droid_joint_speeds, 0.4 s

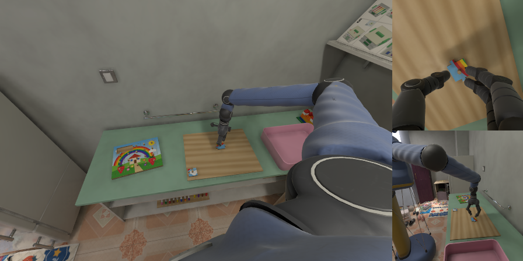R joints 66 69 -90 97 -68 -11 169, 646 -564 72, 0 0 -100, 61 -79 0, 32, tips 0 -28 177, 15 26 178, -15 27 178. Torso joints 824. Base. Head -31 45. Camera 125 -52 901, 61 -36 -71, -51 -86 0

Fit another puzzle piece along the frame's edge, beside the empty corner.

[-0.11, 0.02, 0.08, -0.04, 0.02, -0.02, 0.18, 0.79, 0.000, 0.000, 0.000, 0.000, 0.000, 0.000, 0.000, 0.000, 0.000, -0.001, 0.000, 0.000, 0.000, 0.00, 0.00]
